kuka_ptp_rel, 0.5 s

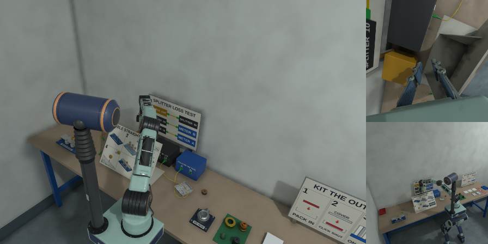R joints -26 52 24 52 -18 79 -80, 549 386 997, -1 1 -100, -82 -57 1, 30. Torso joints 343. Base. Camera -496 -481 1977, 74 41 -53, 52 -85 8

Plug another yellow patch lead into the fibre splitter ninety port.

PTP_REL {A1 0.05, A2 -0.06, A3 0.02, A4 0.09, A5 0.02, A6 -0.05, A7 -0.02}
SET_base({forward -0.1, left 85.6, turn_left 0.08})
